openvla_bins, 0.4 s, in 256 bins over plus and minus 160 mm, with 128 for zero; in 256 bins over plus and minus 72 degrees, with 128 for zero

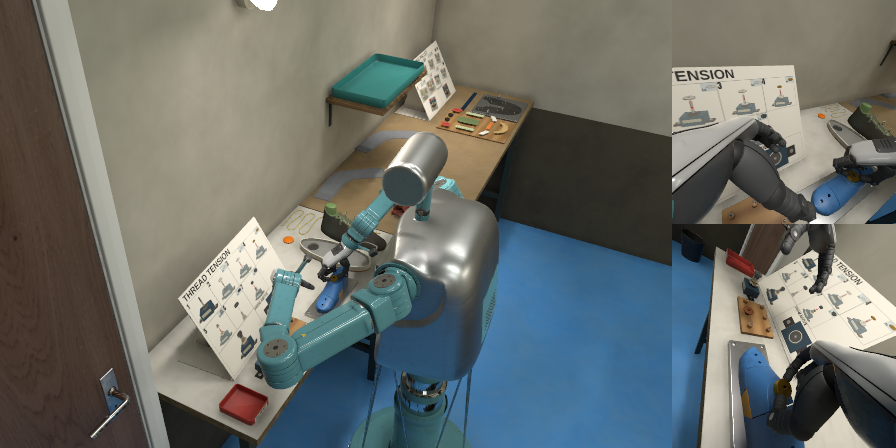R -8 184 2015, -1 81 59, -95 16 -25, 11, tips 16 29 106, 19 65 108, 6 44 63. L -115 173 1833, 48 28 83, 81 22 -54, 85, tips 15 3 125, 21 -96 125, 4 -96 126. Base. Camera 1405, 2 -81 -59

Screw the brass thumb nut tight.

128 127 128 127 140 137 0 128 128 128 128 128 128 128 128 128 128 128 128 128 128 128 226 128 128 128 128 128 128 128 128 128 128 128 128
